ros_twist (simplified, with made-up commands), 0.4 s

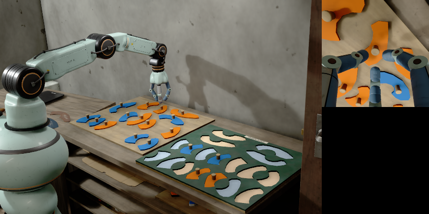R 703 35 71, 2 0 -100, 22 -98 0, 26, tips 0 -21 147, 18 11 147, -19 10 147. Base. Camera -696 -1478 817, 63 69 -36, 72 -69 -6

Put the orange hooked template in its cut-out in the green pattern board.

twist: {linear: {x: 0.002, y: -0.001, z: -0.061}, angular: {x: 0.00, y: 0.00, z: 0.04}}
gripper: {position: 0.017}
thumb: {thumb_x: 0.000, thumb_y: 0.013, thumb_z: 0.000}
index: {index_x: -0.010, index_y: -0.003, index_z: 0.000}
middle: {middle_x: 0.013, middle_y: -0.007, middle_z: 0.000}
cmd_vel: {linear: {x: 0.000, y: 0.000}, angular: {z: 0.000}}
